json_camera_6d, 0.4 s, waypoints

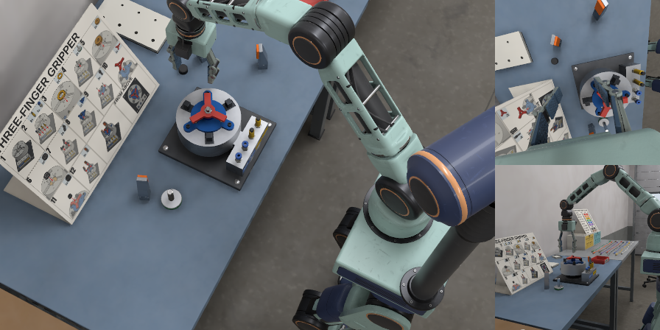R -124 -225 1926, -2 39 92, 91 38 -14, 77. Base. Camera 1849, 1 -39 -92
{"arm": {"position": [-0.124, -0.225, 1.926], "rotation": [0.403, -0.840, 0.362, 0.915, 0.378, -0.143], "gripper": 0.077}, "base": [0.000, 0.000, 0.000]}

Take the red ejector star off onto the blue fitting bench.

{"arm": {"position": [-0.090, -0.162, 1.876], "rotation": [0.443, -0.821, 0.359, 0.896, 0.410, -0.170], "gripper": 0.079}, "base": [0.000, 0.000, 0.000]}
